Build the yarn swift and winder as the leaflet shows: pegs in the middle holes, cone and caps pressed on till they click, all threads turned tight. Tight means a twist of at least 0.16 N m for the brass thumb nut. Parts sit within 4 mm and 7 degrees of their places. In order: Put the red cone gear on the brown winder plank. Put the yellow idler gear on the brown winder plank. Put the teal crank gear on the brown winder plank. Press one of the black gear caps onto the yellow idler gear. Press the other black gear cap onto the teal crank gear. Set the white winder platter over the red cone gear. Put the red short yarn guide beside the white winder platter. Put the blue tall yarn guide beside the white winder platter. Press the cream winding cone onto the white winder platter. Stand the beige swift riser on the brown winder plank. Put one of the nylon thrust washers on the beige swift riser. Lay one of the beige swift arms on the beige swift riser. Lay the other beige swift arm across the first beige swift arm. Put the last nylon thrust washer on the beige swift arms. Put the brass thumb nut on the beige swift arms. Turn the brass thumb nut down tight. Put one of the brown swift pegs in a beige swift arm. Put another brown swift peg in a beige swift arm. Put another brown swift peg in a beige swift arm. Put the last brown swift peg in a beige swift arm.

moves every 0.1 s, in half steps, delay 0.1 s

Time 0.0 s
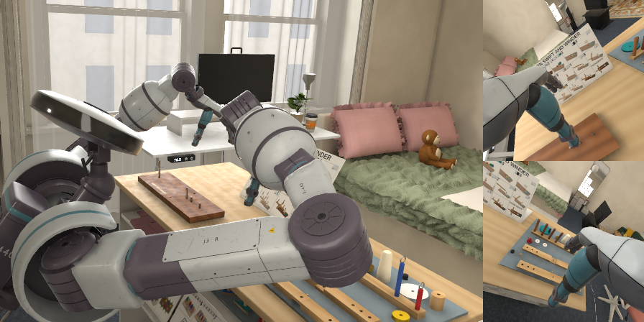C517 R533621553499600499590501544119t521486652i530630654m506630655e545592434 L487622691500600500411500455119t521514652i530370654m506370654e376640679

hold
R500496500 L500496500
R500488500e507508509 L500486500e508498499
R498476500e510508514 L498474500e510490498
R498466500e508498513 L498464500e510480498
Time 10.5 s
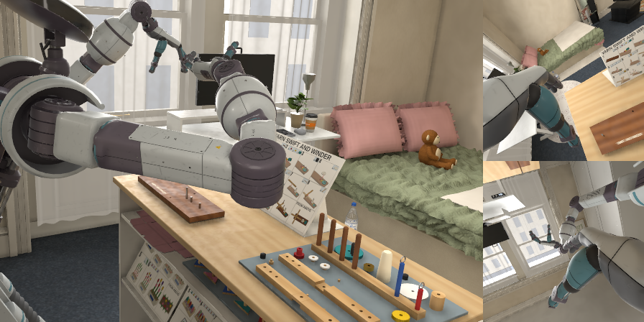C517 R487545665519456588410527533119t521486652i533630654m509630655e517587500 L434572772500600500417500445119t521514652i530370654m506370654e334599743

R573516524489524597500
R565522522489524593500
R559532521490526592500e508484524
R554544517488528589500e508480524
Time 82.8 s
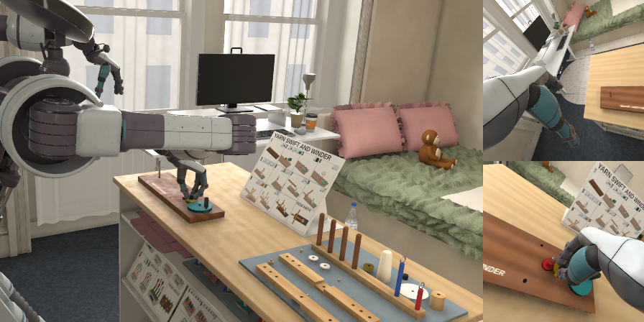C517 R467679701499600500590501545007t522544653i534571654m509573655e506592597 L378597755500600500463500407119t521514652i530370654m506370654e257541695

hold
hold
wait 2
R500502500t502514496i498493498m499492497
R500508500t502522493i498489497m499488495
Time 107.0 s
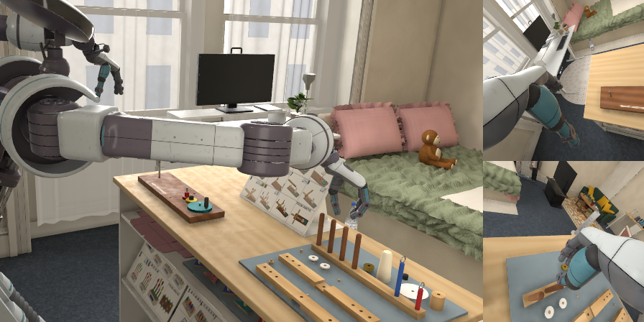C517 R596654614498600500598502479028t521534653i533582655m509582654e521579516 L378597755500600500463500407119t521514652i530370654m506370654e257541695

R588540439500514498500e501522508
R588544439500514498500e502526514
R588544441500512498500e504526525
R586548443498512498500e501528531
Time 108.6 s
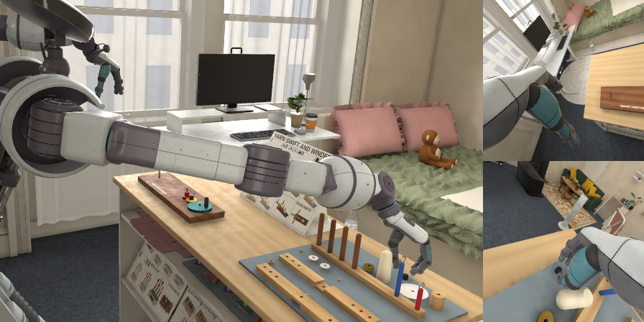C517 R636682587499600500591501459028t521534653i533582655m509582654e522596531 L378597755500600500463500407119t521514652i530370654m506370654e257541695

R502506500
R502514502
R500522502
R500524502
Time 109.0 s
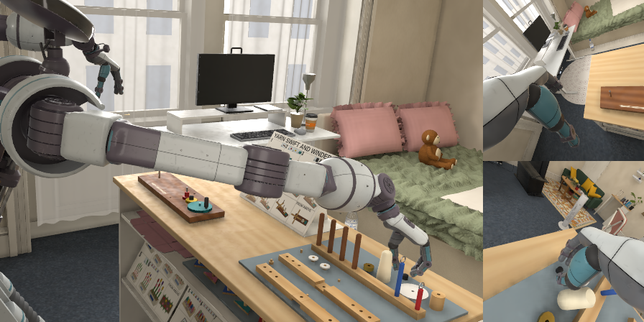C517 R636683588499600500591501459028t521534653i533582655m509582654e522597532 L378597755500600500463500407119t521514652i530370654m506370654e257541695

R500522500
R500514500
hold
R500500500500498498500
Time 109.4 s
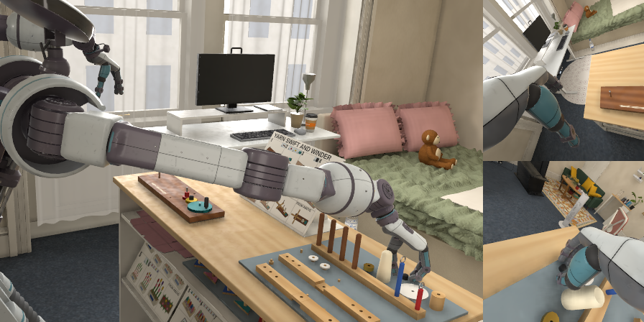C517 R636687588499600500591501459028t521534653i533582655m509582654e522599533 L378597755500600500463500407119t521514652i530370654m506370654e257541695

Rt500501501i500498500m500498500
R500500500500500500500t500504501i500495500m500495500
Ri500495500
Rt500506500i500495500m500495500
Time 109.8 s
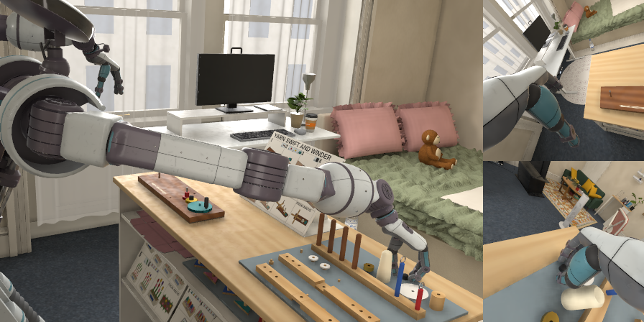C517 R636687588499600500592501460023t521536654i534579655m509579655e522599533 L378597755500600500463500407119t521514652i530370654m506370654e257541695

Rt500506500i500495500m500495500
Rt500506500i500495500m500495500
Rt500506500i500494500m500495500
Rt500501500i500494500m500499500
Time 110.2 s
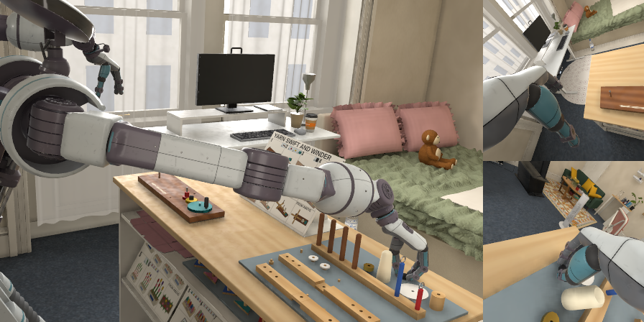C517 R636687588499600500591501460011t522542654i534573655m509574655e522599533 L378597755500600500463500407119t521514652i530370654m506370654e257541695

Rt500500499i500494499
Rt500506498i500499499m499497499
Rt501511497i499499499m499495498
hold
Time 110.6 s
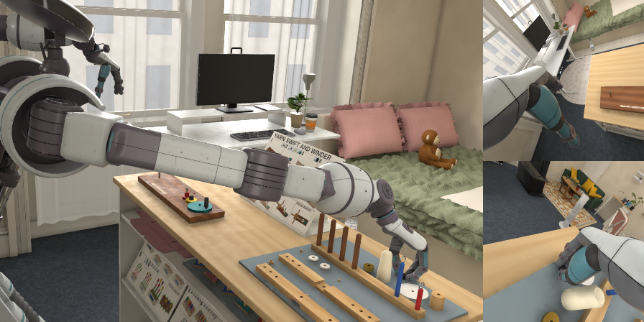C517 R636687588499600500591501460009t521542654i534570655m509573655e522599533 L378597755500600500463500407119t521514652i530370654m506370654e257541695

Ri499497499
hold
Rt500508498
hold
hold
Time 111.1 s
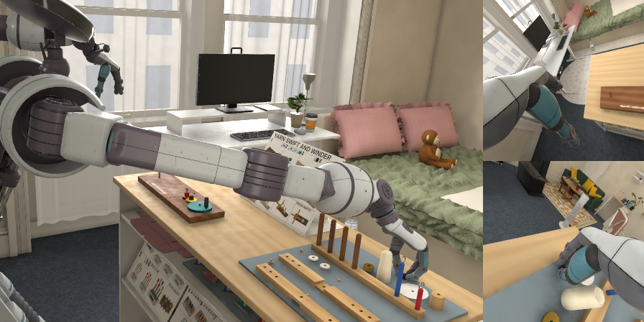C517 R636687588499600500591501460008t522544653i534571655m509573655e522599533 L378597755500600500463500407119t521514652i530370654m506370654e257541695

R500498500
R500492500
R500474500
R500454500
R496436501e503460480
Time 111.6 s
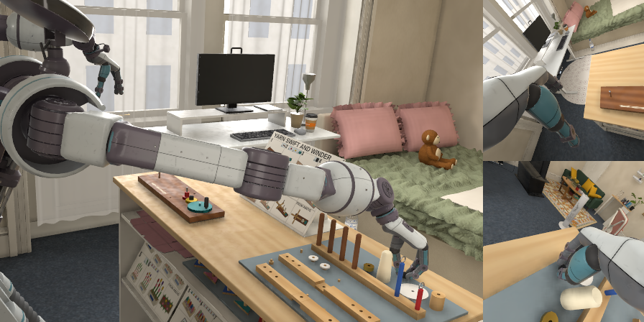C517 R636685588499600500591501460008t522544653i534571655m509573655e522598532 L378597755500600500463500407119t521514652i530370654m506370654e257541695

R487426506500498500500
R469426519500492500500
R449436530500488502500t500509498i499496499m500495498
R430444544500484502500t500510497i499495498
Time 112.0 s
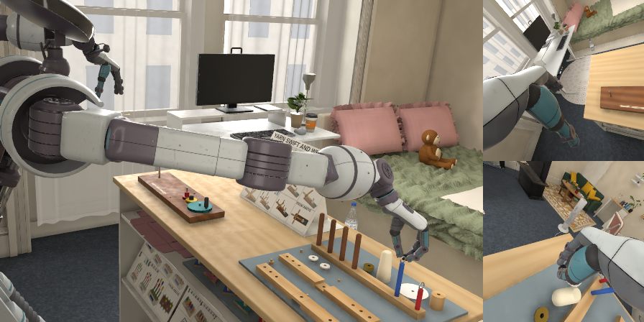C517 R633671590500600500592500462008t522544653i534571655m509573655e522590525 L378597755500600500463500407119t521514652i530370654m506370654e257541695

R419448552500482502500t500511497m500494497e495464455
R410454557500480502500e496466463
R408458560500480502500e493472467
R406462560500480502500m500494498e495478477
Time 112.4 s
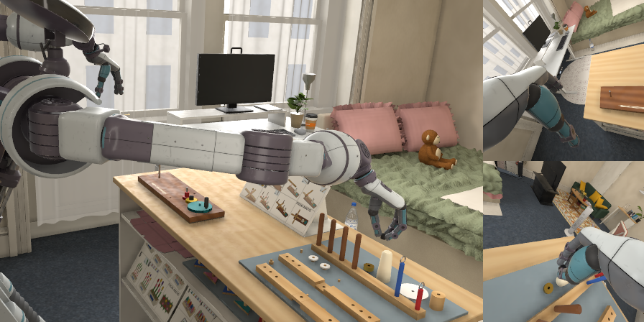C517 R617660600500600500596500474007t521544654i534570654m509573655e521583516 L378597755500600500463500407119t521514652i530370654m506370654e257541695

R406464558500480502500e495482479
R408466560502478502500e498482488
R405472562499478504500e499484496
R403478562499478504500e500488502
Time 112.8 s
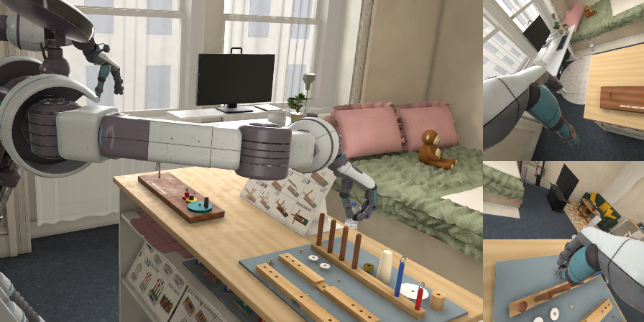C517 R597651612501600500599499488007t521544654i534570654m509573655e520578511 L378597755500600500463500407119t521514652i530370654m506370654e257541695

R403486564500478502500e501492506
R403500564500478502500e502498510
R401508563500478502500e503500517
R403510564500478502500e505500523
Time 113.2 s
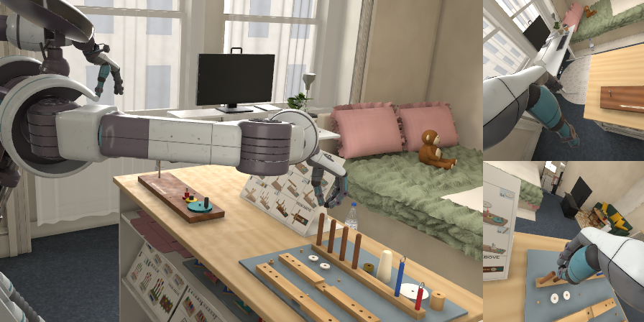C517 R576648625501600500600499504007t521544654i534570654m509573655e521577512 L378598755500600500463500407119t521514652i530370654m506370654e257541696

R403516564500478502500e506504529
R403520562500478502500e506508529
R403518562500478502500e506506537
R401520561500478502500e506508541
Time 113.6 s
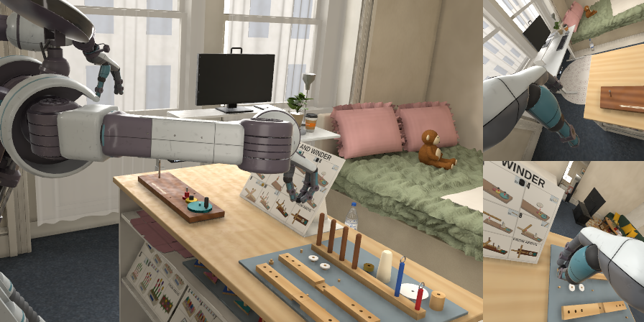C517 R556651638500600500598500520007t521544654i534570654m509573655e522577518 L378597755500600500463500407119t521514652i530370654m506370654e257541695

R403518562500480502500e505508543
R403514562502480502500e504506549
R401520561500478502500e504510553
R403520562500478500500e503512557
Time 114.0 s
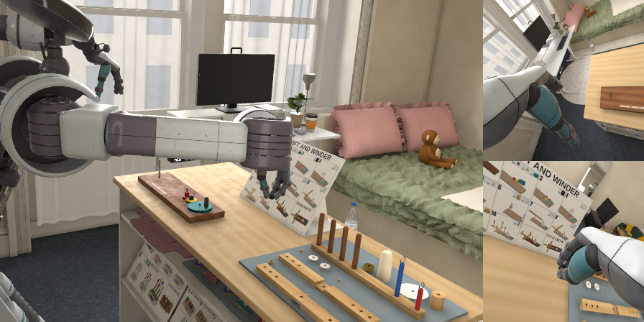C517 R535655651500600500594500535007t521544654i534570654m509573655e523579527 L378597755500600500463500407119t521514652i530370654m506370654e257540696

R403516562500478500500e503510561
R403520562500478502500e500512565
R403516562502478502500e498512566
R403516562502478500500e495510570
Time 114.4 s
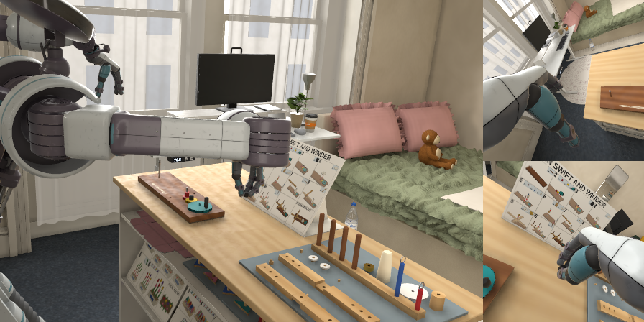C517 R514659663500600499587501550007t521544654i534570654m509573655e523581541 L378598755500600500463500407119t521514652i530370654m506370654e257541696

R402520560500478500500e493514574
R406514560500480500500e491512571
R412516557500480502500e487514571
R422518548500482502500e486514565
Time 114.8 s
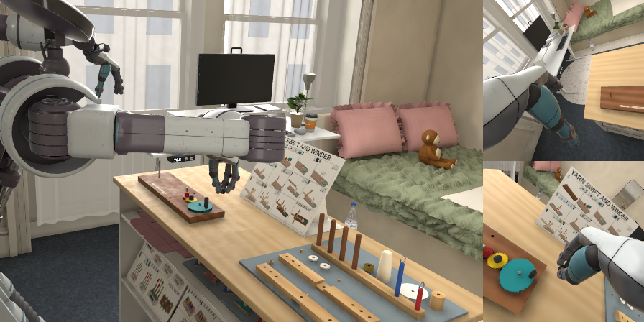C517 R494662676500600500578500562007t521544654i534570654m509573655e521583556 L378597755500600500463500407119t521514652i530370654m506370654e257541695

R435512542502486500500e488510553
R449510530502490500500
R464510521502492502500
R480516513500494502500
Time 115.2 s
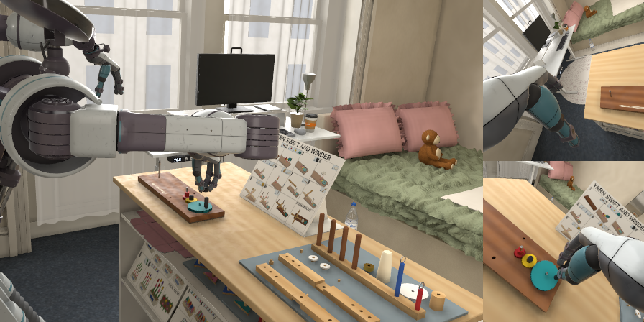C517 R481665684500600500572501570007t521544654i534570654m509573655e519586568 L378597755500600500463500407119t521514652i530370654m506370654e257541696

R489522506
R495524503
R500520502
R502512500
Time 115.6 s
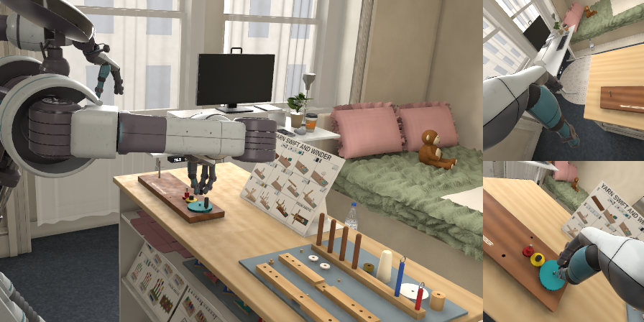C517 R476669687499600499569501572007t521544654i534570654m509573655e518589571 L378597755500600500463500407119t521514652i530370654m506370654e257541695

hold
hold
hold
hold
hold
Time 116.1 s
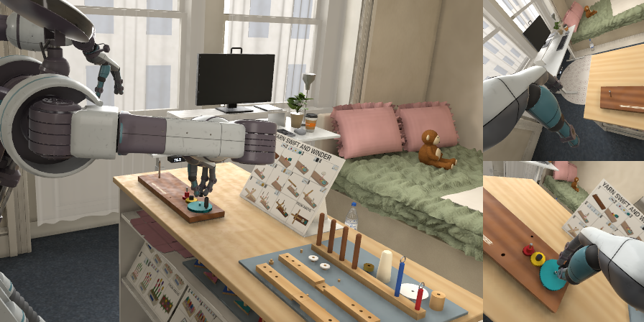C517 R476670687499600499569501572007t521544654i534570654m509573655e518590571 L378597755500600500463500407119t521514652i530370654m506370654e257541695

hold
R500504500
R498508500
R498512500e499500504
R500512500
R500510502
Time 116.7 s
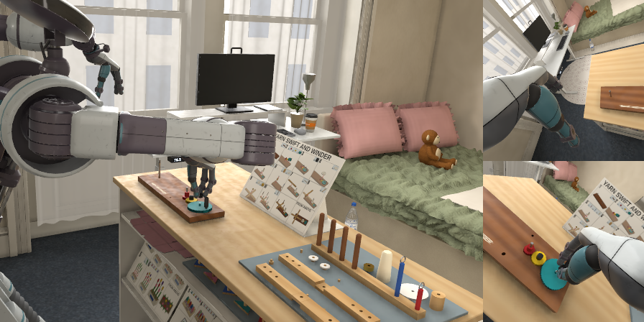C517 R476672687499600499569501572007t521544654i534570654m509573655e517590571 L378597755500600500463500407119t521514652i530370654m506370654e257541695

R498510502
R498512502
R498512500
R500512500
